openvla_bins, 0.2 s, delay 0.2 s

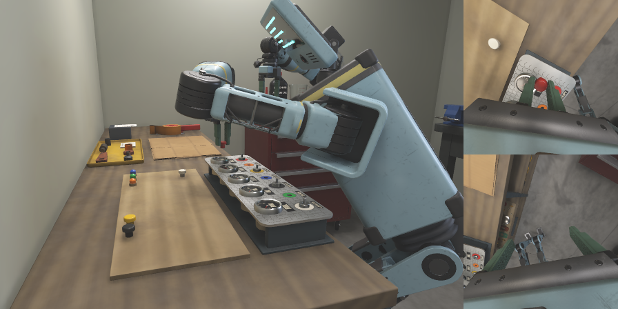R 166 -263 1402, 0 97 24, 62 -19 76, 110. L -31 -43 1074, -1 97 24, 85 -12 51, 24. Base. Camera 1152, 0 -97 -24

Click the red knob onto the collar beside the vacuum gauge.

128 128 128 128 128 128 255 141 131 125 128 128 128 3 128 128 128
